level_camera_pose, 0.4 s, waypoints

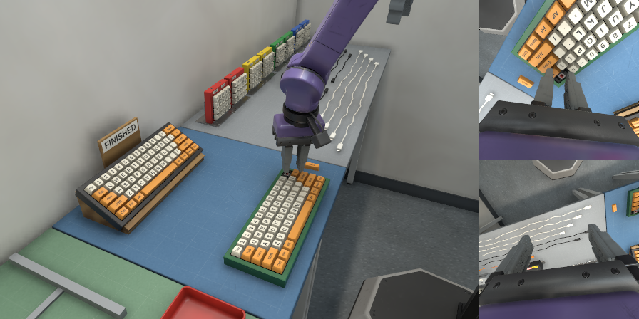R 377 174 870, 0 100 0, -54 0 -84, 94. L 119 440 630, 0 99 11, -99 1 -13, 22. Camera 1320, 0 56 83, 100 0 0
R594544468500600500446500416094 L530610408500599511401501487022

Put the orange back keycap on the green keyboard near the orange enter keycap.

L540610418511599508436500577022
